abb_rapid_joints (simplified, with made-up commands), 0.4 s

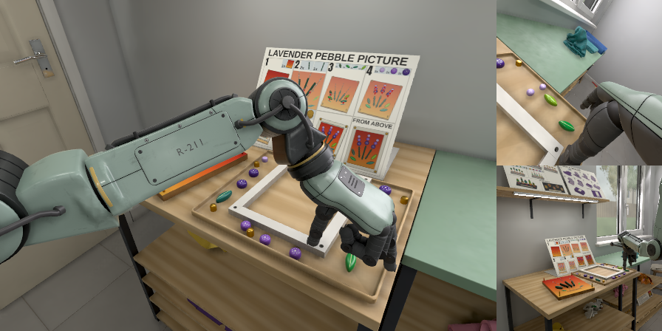R joints 41 5 96 -29 -78 53, 404 -399 51, 0 0 -100, -7 -100 0, 71, tips 20 -6 149, 19 115 151, 8 53 90, -13 48 80. Torso joints 716. Base. Camera 50 -395 416, 77 37 -52, 40 -91 -6
MoveAbsJ [41.3,5.1,96.3,-29.3,-78.3,52.8], v10, fine, tool0;
g_MoveTo 70.6;
Set_thumb [19.6,-5.8,149.3];
Set_index [19.3,115.2,151.2];
Set_middle [7.8,52.7,89.7];
Set_ring [-13.4,48.3,79.7];
Set_torso [716.4];
Set_base [0.0,0.0,0.0];

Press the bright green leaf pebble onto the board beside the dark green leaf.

g_MoveTo 80.1;
Set_thumb [19.3,-11.3,147.9];
Set_index [19.4,123.0,148.8];
Set_ring [-13.4,48.7,80.2];
